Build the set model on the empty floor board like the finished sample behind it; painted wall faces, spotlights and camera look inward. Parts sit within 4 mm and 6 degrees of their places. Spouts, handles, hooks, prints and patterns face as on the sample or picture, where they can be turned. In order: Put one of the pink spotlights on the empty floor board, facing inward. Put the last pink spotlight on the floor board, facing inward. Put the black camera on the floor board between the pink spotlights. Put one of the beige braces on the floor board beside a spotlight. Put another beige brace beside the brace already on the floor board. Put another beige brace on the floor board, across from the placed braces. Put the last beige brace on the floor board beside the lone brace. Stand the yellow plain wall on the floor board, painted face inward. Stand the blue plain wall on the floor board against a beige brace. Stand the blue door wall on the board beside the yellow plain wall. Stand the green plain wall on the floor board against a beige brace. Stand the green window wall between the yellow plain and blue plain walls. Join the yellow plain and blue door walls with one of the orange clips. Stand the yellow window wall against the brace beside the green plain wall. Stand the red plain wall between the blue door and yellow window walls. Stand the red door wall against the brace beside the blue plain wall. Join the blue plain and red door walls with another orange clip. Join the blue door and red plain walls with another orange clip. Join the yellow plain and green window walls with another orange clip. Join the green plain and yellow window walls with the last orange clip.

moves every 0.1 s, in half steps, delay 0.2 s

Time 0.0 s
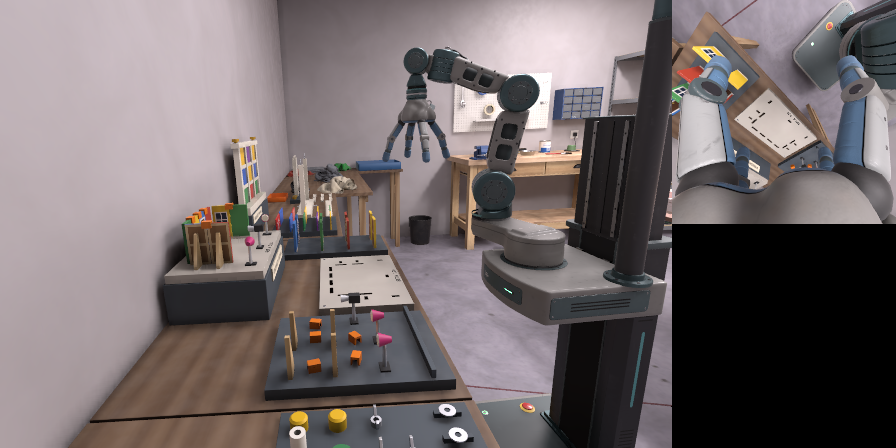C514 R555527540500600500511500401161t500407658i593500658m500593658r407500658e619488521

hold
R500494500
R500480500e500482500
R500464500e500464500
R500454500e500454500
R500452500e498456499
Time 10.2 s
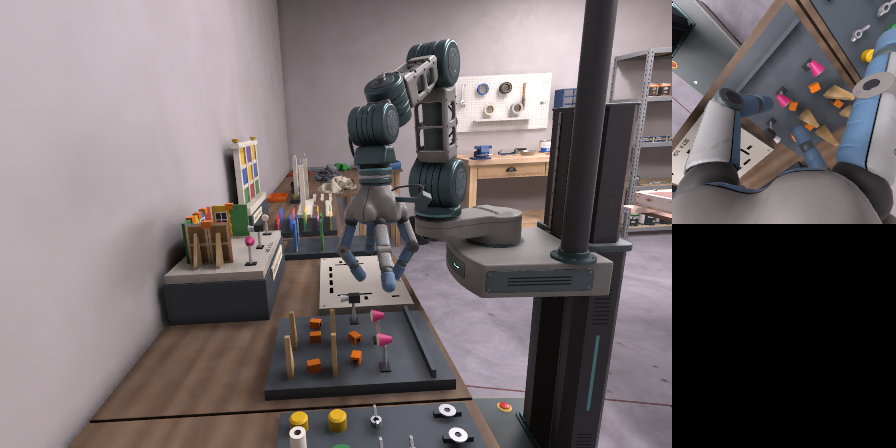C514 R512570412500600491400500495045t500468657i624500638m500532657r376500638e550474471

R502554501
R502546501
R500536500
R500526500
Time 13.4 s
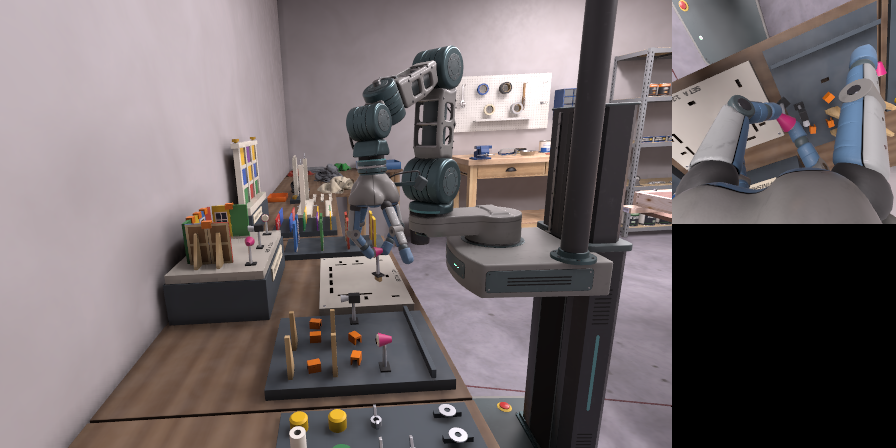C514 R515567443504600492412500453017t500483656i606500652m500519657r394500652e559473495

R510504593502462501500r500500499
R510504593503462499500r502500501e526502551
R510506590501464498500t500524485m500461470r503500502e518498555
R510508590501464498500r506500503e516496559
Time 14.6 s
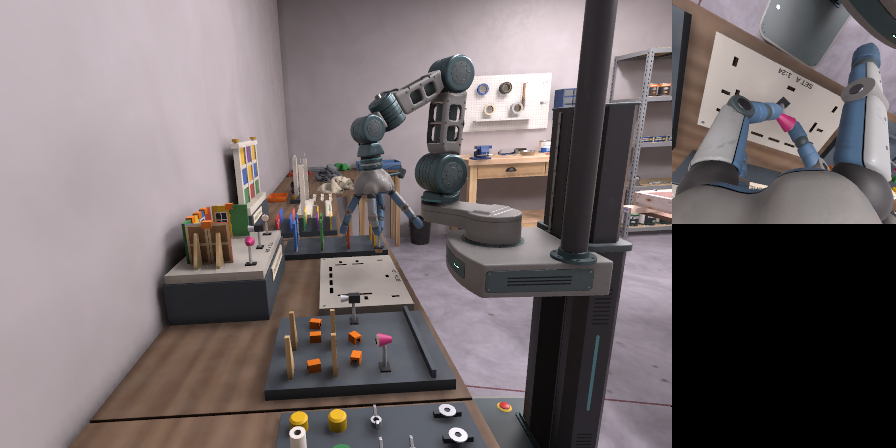C514 R521572501509600497476499403017t500483656i609500651m500519657r400500655e575473526

R508534585502472501500e503500514
R509542573500480500500e492500512
R507544548500490500500e483502508
R502538518r502500500e479504506
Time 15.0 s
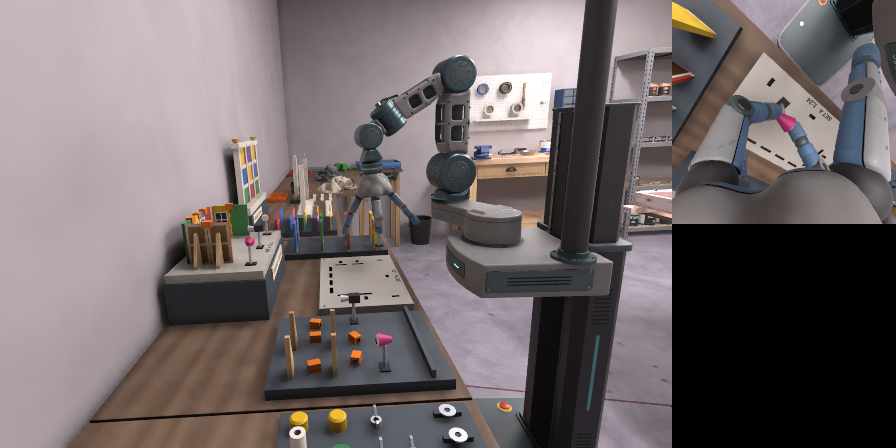C514 R523577520509600500500500400017t500483656i609500651m500519657r401500655e578473529

R501522503
R500506500502500501500
hold
hold
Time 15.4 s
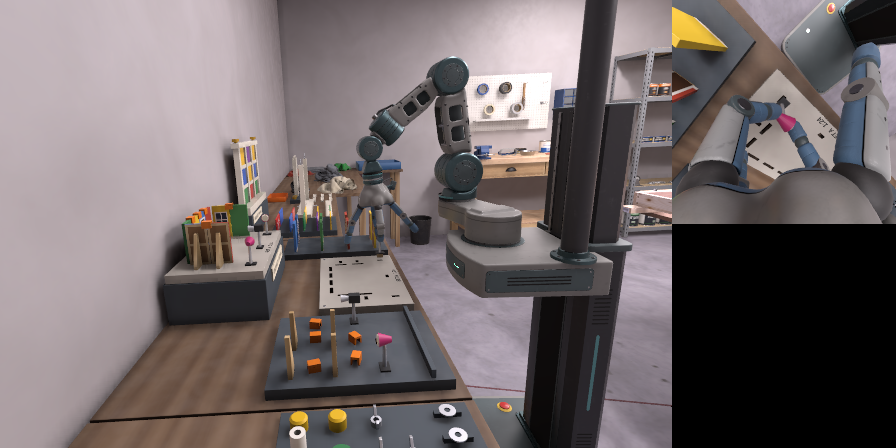C514 R524585527509600500504500400017t500483656i609500651m500519657r403500656e574474531

hold
R501502498
R503506499499502502500
R503508499
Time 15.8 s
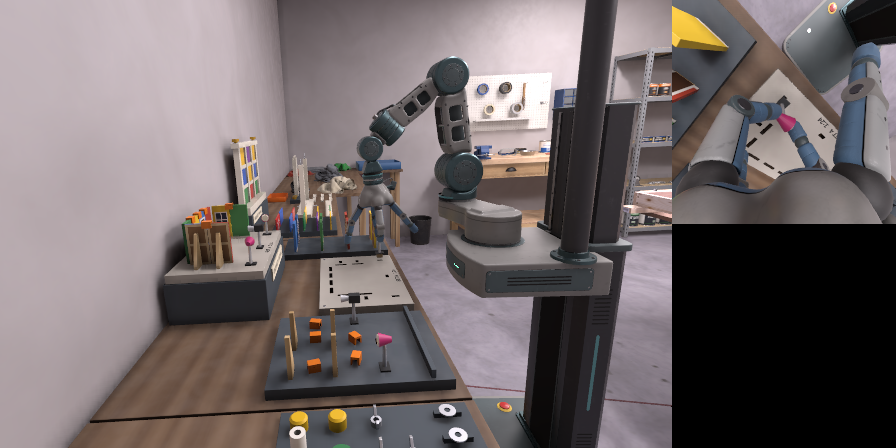C514 R524585526509600500504500400017t500483656i609500651m500519657r403500655e574474531

R503510499
R501510498
R500512500
R500512500t500524486m500460469
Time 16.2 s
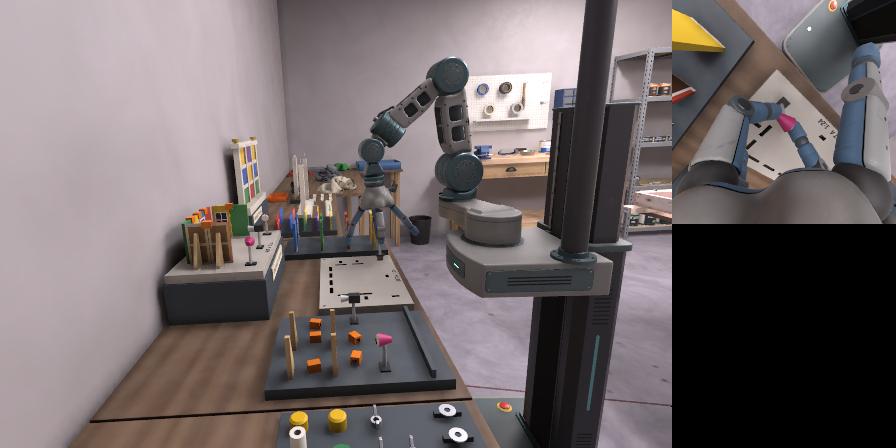C514 R525587526508600500504500400017t500483656i609500651m500519657r403500655e573474531

R500510500
R500510500
R500512500499500502500
R500512500
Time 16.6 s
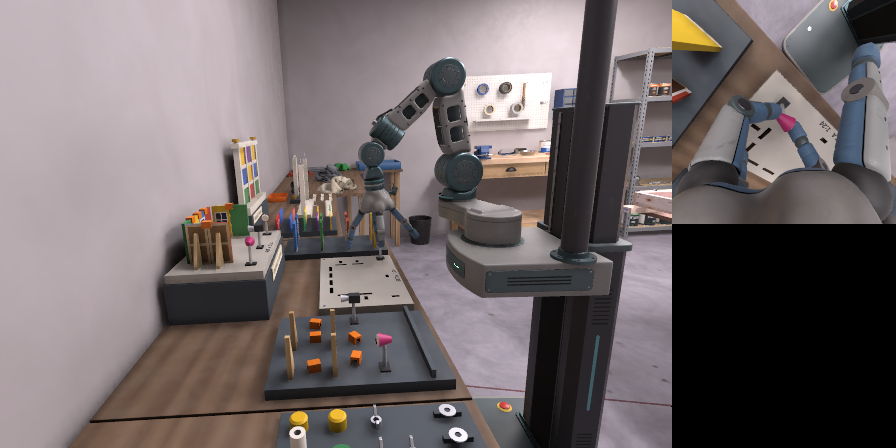C514 R525589526508600500504500400017t500483656i609500651m500519657r403500655e572474530

R500510500
R500514500
R500520500
R500500500t500525484m500462472
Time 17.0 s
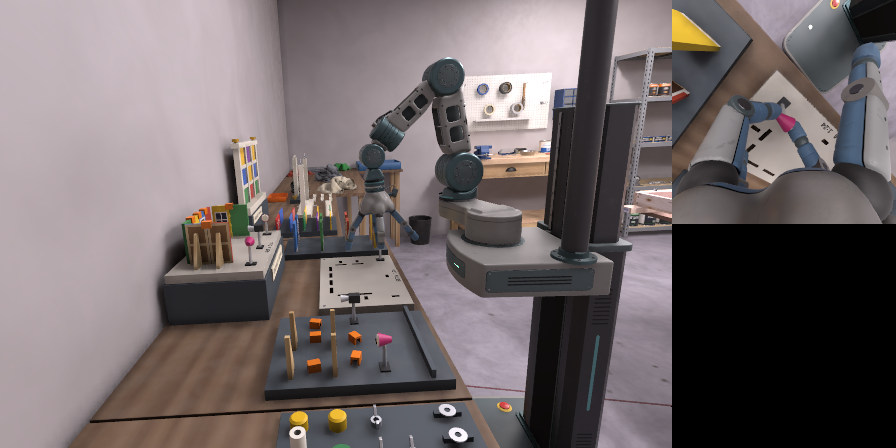C514 R525590526507600499504499400017t500483656i609500651m500518657r403500655e571474531

hold
hold
hold
hold
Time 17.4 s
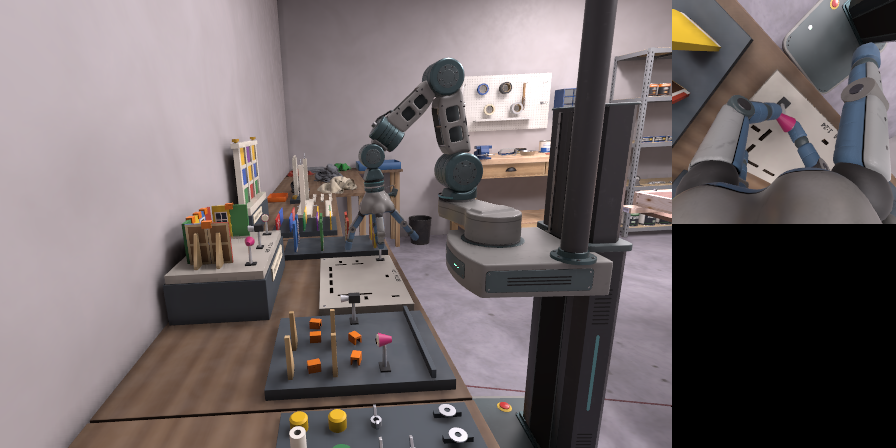C514 R525590526508600499504499400017t500483656i609500651m500519657r403500655e571474531

hold
R501500498t500515492m500477487
R500498500t500501499m500498499
Rt500498500m500502500
R500498500t500496500m500504500
Rt500491500i504500497m500509499r494500497
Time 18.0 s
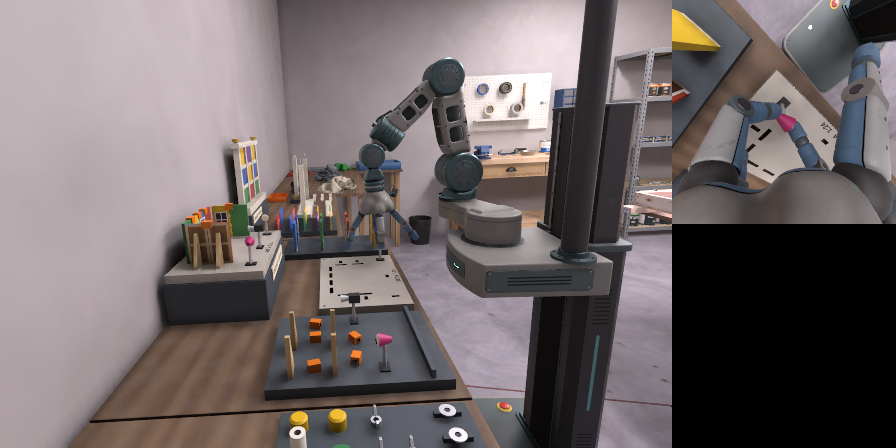C514 R525590526508600499504499400020t500482656i609500651m500520657r403500655e571474531

R500496500t500487501i508500494m500511500r487500493
R500482500t500490501i509500494m500509500r480500489
R501464498t500495501i510500492m500504501r484500490
R499444487500502500500i509500493r488500492
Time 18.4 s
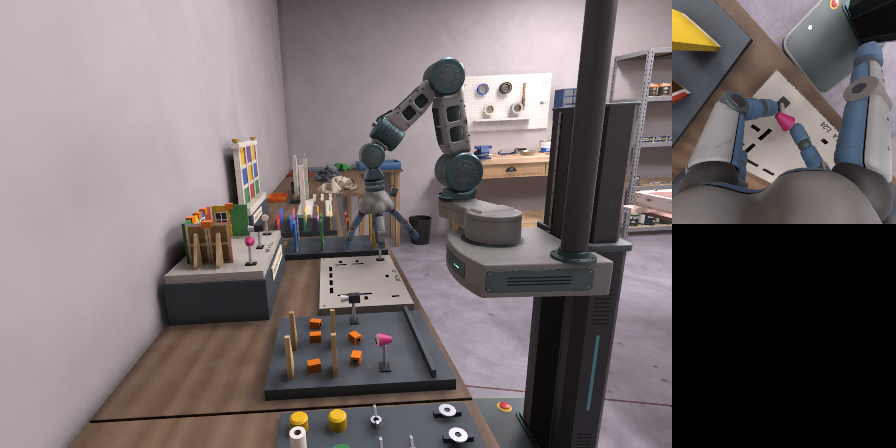C514 R525589526508600499504499400039t500471657i613500647m500529657r396500652e572474531

R497430472500508500500r491500492
R494434443500518500500i504500496
R492448418500526500500
R489466404500532500500
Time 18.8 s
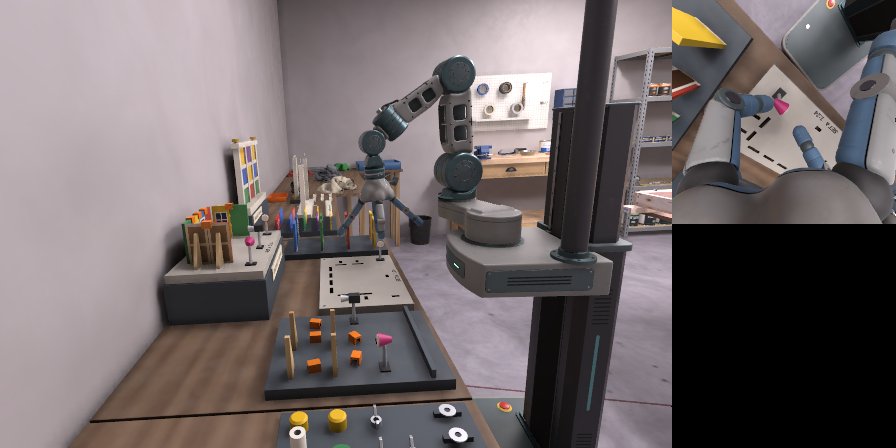C514 R524577522507600499499499400044t500468657i622500640m500531658r380500642e581473531

R488478399500536500500
R489488397500538500500r499500499
R490494395500538500500
R490500395499538502500
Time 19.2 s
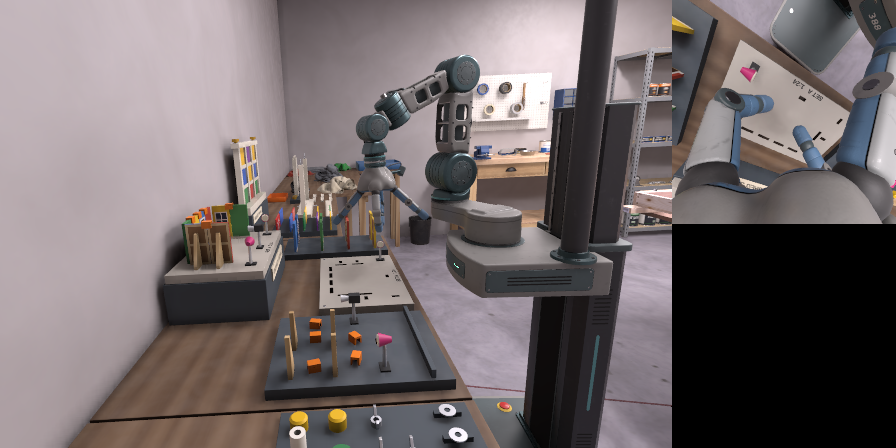C514 R523570505506600498479500402044t500468657i624500639m500531658r377500639e579473529

R492502396499536502500
R491504398499536502500
R489506397499538502500
R489508397499538502500
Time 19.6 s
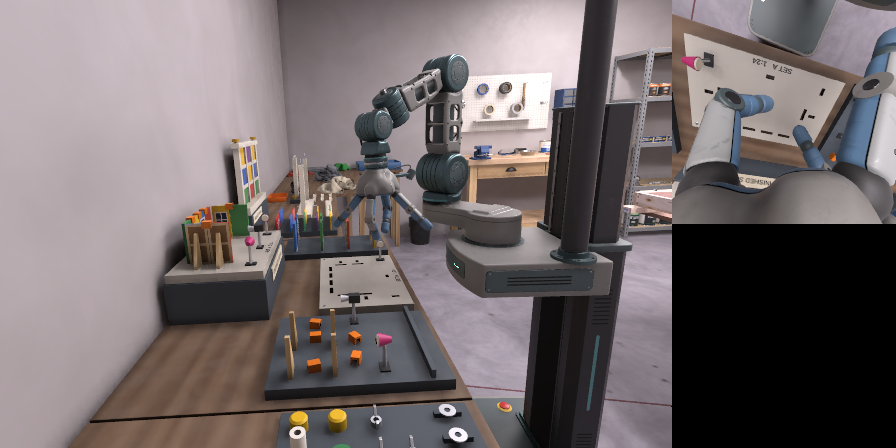C514 R521570480504600498450500413044t500468657i624500639m500531658r376500638e567473521

R489510397500538500500
R491512398500538500500e452512435
R491512398501538503500e459516432
R491512398501536503500
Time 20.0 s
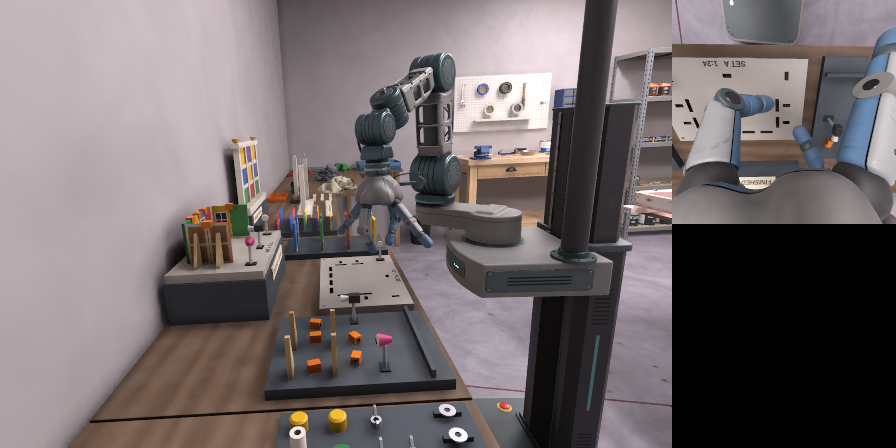C514 R519571461503600498430500428044t500468657i624500639m500531658r376500638e558473512

R489512397499536502500
R489514397500538500500
R491512398502538501500
R491512398501536503500e472528419
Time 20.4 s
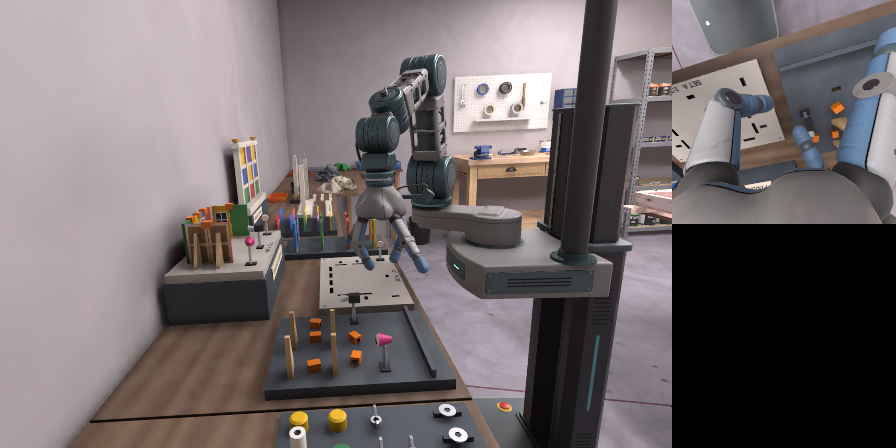C514 R517574439501600498413500450044t500468657i624500639m500531658r376500638e549477495

R491514398499536502500
R492516401500536500500
R489518397500536500500
R490520400499528502500
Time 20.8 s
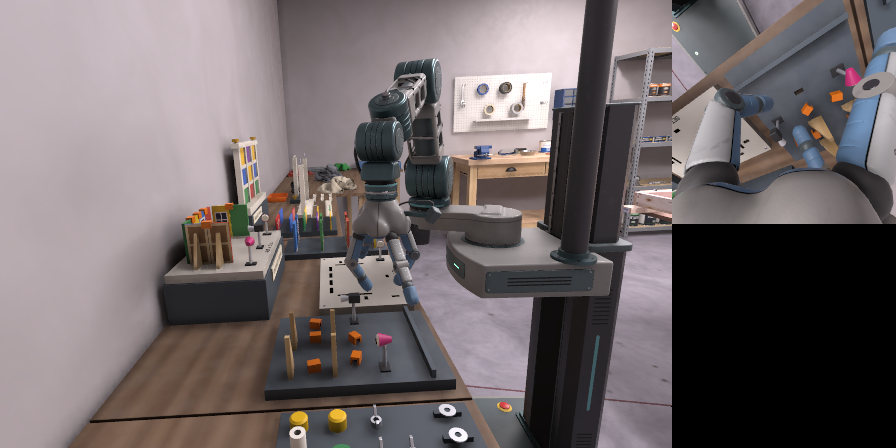C514 R515577417501600499403500476044t500468657i624500639m500531658r376500638e543482477

R492520411499518502500
R493522435499510502500
R495522461
R498512484
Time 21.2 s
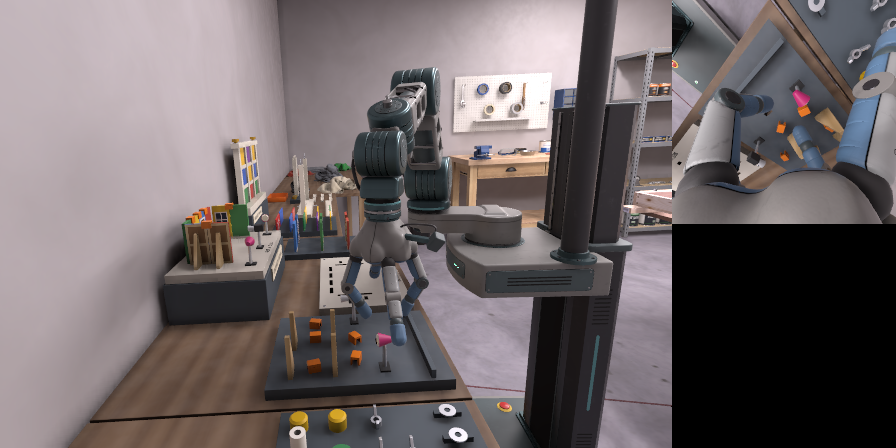C514 R514581396501600500400501496044t500468657i624500639m500531658r376500638e538489458

hold
R500500500500500500500
R499500502
hold
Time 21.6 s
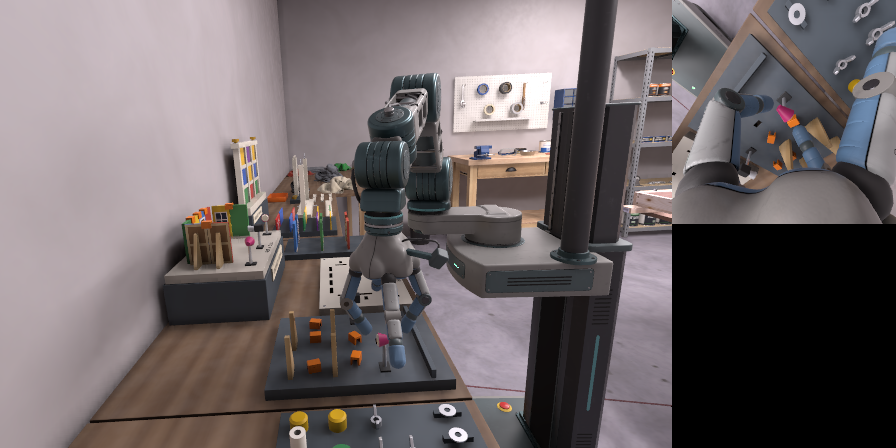C514 R513584390500600500400500498044t500468657i624500639m500531658r376500638e537492453

R499506502t500505500m500494500
R498518503500498500500
R498526503500496500500t500505500m500494500
R499526502t500505500m500494500
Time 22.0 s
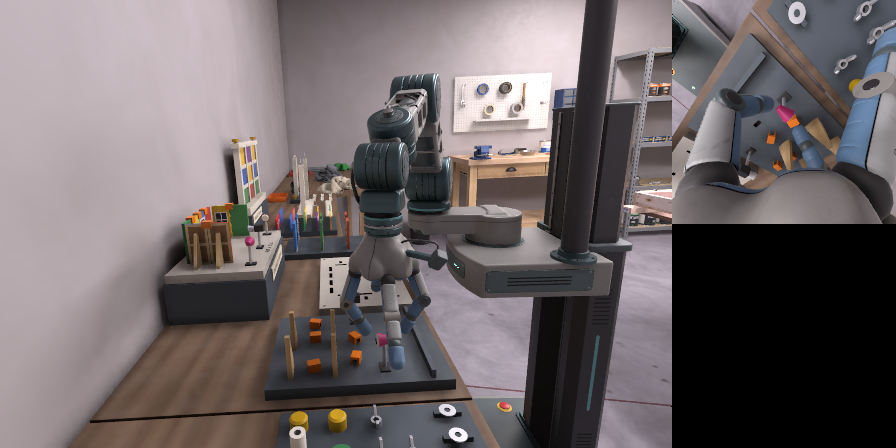C514 R513586391500600500400500498037t500472657i624500639m500528658r376500638e537493453

R502520501t500505500m500494500
R502512501t500505500m500494500
Rt500505500m500494500
Rt500505500m500494500
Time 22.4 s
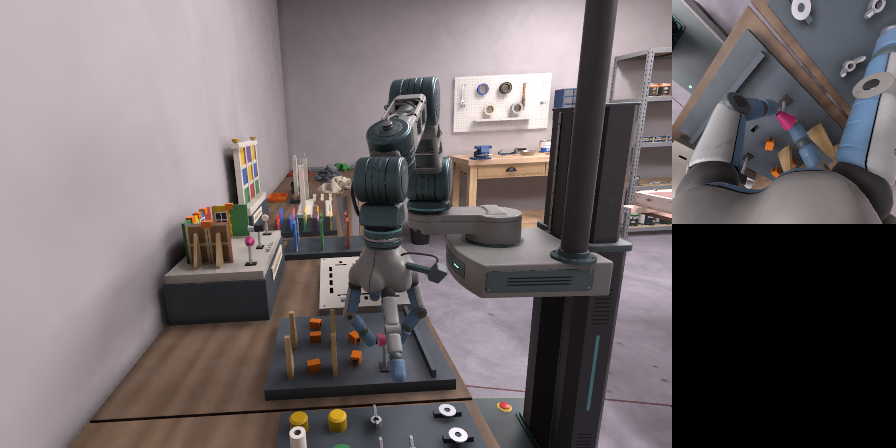C514 R513590391500600500400500496027t500477658i624500639m500522658r376500638e537494452

Rt500501500m500498499
Rt500510495i499500501m500483491r501500501
R500494500t500520488i496500504m500468479r504500504
R500482500t500527482i493500506m500460469r507500506
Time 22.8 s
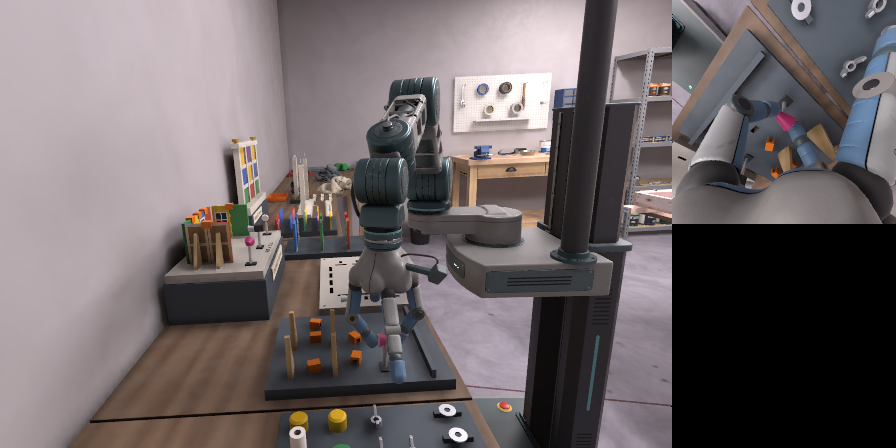C514 R513590391500600500400500496020t500480658i624500639m500519658r376500638e537494452

R499464502500502500500i493500506m500461470r507500506
R499444504500504500500t500525484i493500506m500460470r507500506
R504428519500518500500i493500505r507500505
R510422543500538500500t500524485i493500505r507500505
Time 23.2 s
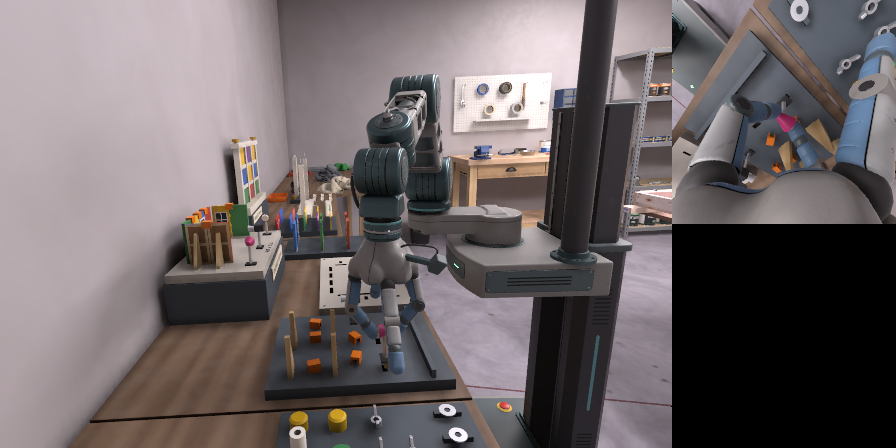C514 R513583391500600500400500498017t500482656i616500645m500518657r383500645e537491454

R516432570500554500500
R520452590501562498500i493500504r507500504
R522474601501564498500
R522490604501566498500i494500503r506500504
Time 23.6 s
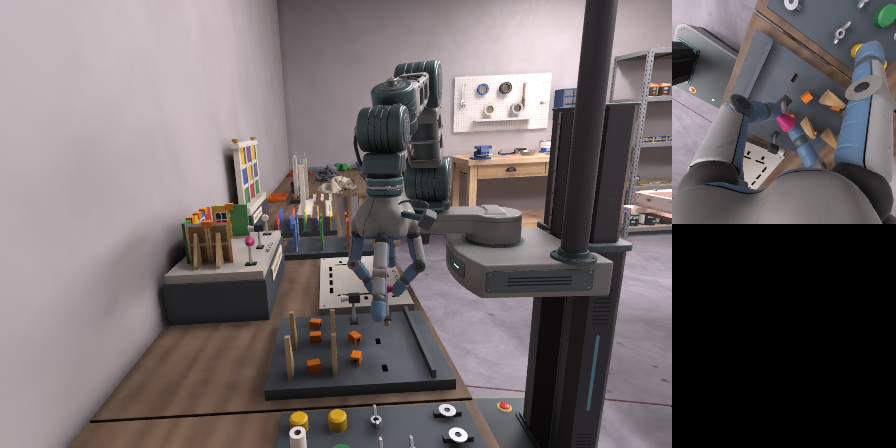C514 R515569405500600499405500533017t500482656i610500650m500518657r390500650e542482469

R523500606501566498500i494500503r507500504
R521508605501564498500i494500503
R522514604501564498500i493500503r502500501
R522516604501564498500r501500500
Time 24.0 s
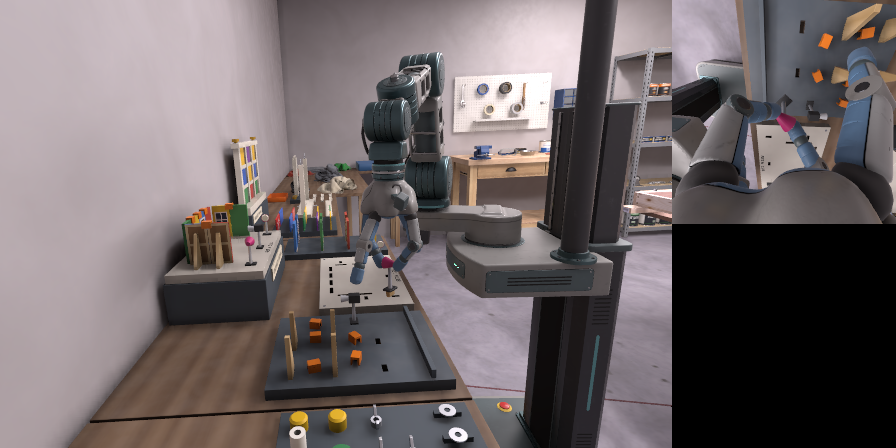C514 R520568427500600499431501573017t500482656i602500653m500518657r398500654e548477488

R522520604501564498500m500460469r501500500
R523526602501564498500
R522536594501558498500r503500501
R518548582500546500500
